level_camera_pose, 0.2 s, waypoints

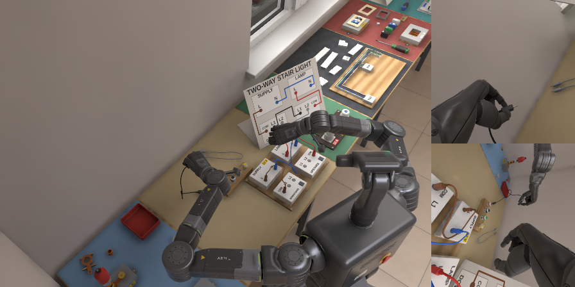R 212 1185 980, -31 76 57, -88 -1 -48, 15, tips 15 26 125, 15 68 125, 7 44 74, -10 40 66, -21 39 60. L -132 1180 850, -46 82 34, 33 51 -79, 1, tips 16 -35 124, 16 -58 125, 7 -45 64, -10 -42 57, -22 -42 52. Base. Camera 1379, -2 78 63, 100 3 0
R553796495469576557412499452015t500500500i500500500m500500500r500500500l500500500 L467795463454582534533551421001t500500500i500500500m500500500r500500500l500500500 B500500500

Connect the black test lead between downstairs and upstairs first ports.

R539797483463576554417500444015m500500499 L470789461447577535506545411000t500493498i501508497l501501501
